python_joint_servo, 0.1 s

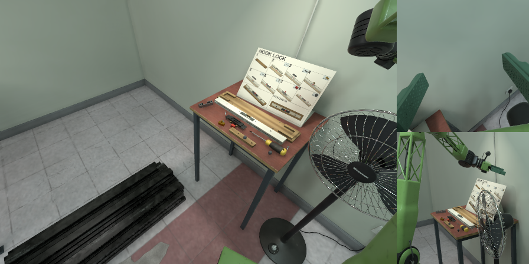R joints -6 14 117 -91 50 -57, 786 -115 1273, 57 -71 -40, -78 -63 2, 104. Torso joints 595. Camera 13 231 1519, 63 31 -71, 44 -90 0
arm.servo_j([-0.098, 0.242, 2.034, -1.591, 0.873, -1.001])
arm.gripper.move(0.104)
torso.move(0.595)

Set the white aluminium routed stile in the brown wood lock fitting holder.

arm.servo_j([-0.097, 0.241, 2.035, -1.593, 0.870, -1.000])
